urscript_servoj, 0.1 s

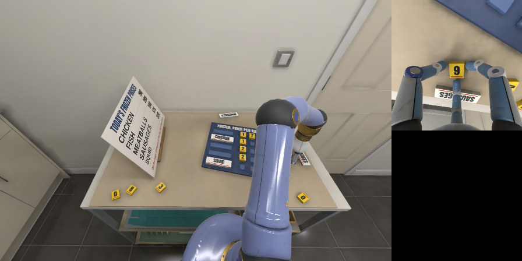R joints 4 49 -47 89 40 60 -46, 486 -295 28, -1 0 -100, 96 -28 -1, 43, tips 0 -30 146, 25 14 146, -26 15 146. Torso joints 505. Base. Camera 21 152 682, 70 1 -71, 1 -100 0
servoj([0.0730, 0.8595, -0.8218, 1.5466, 0.6900, 1.0504, -0.7984])
rq_move(177)
set_thumb([0.000, -0.030, 0.146])
set_index([0.025, 0.014, 0.146])
set_middle([-0.026, 0.015, 0.146])
set_torso([0.505])
set_base([0.000, 0.000, 0.0000])

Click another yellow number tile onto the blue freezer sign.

servoj([0.0731, 0.8605, -0.8200, 1.5500, 0.6920, 1.0449, -0.7997])
rq_move(189)
set_thumb([0.000, -0.026, 0.145])
set_index([0.021, 0.012, 0.145])
set_middle([-0.022, 0.012, 0.145])
set_base([0.000, 0.000, -0.0001])
